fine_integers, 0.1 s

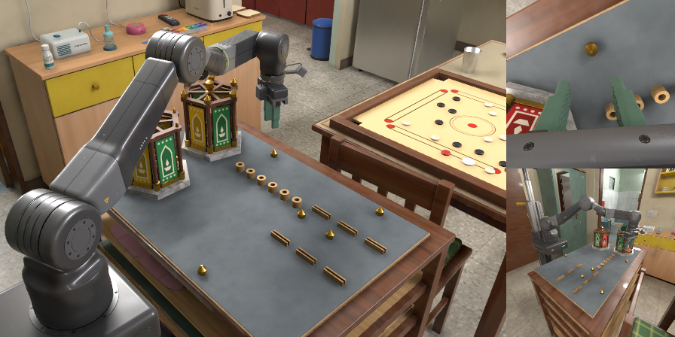R 788 203 138, 0 0 -100, -34 -94 0, 40. Base. Camera -136 -717 830, 57 61 -55, 74 -68 0
78752,20283,13828,30923,-5440,-25,4000,0,0,0

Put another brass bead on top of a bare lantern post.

79639,19854,9589,30947,-5301,8,4000,-6,19,0
